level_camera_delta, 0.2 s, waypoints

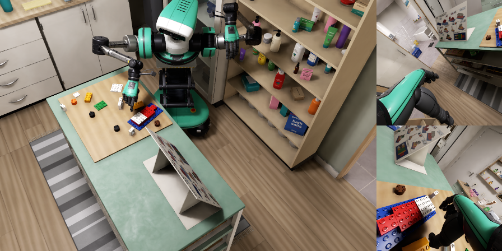R -280 1329 1217, -8 98 -16, -16 -17 -97, 46, tips 16 6 121, 15 89 124, 6 44 74, -10 40 66, -22 39 60. L 230 1133 1453, 0 100 -1, -7 1 100, 96, tips 15 12 123, 21 -106 124, 4 -106 125, -13 -107 122, -28 -104 102. Base. Camera 1412, 1 78 63, 100 -1 0

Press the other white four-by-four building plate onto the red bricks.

R475500540504463502496t500503501i500497501m500500500r500500500l500500500 L500500500500500500500t500500500 B500500500
